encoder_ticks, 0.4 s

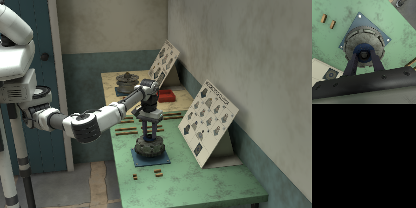R joints 60 98 -80 106 100 -97 -2, 714 -52 114, 0 0 -100, -76 65 0, 35. Torso joints 612. Base. Camera 483 -1480 848, 17 91 -38, 98 -18 -1
2732,3158,1138,3259,3187,941,2027,35,612,0,0,2048

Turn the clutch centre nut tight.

2725,3128,1159,3258,3163,910,1448,35,612,0,0,2048
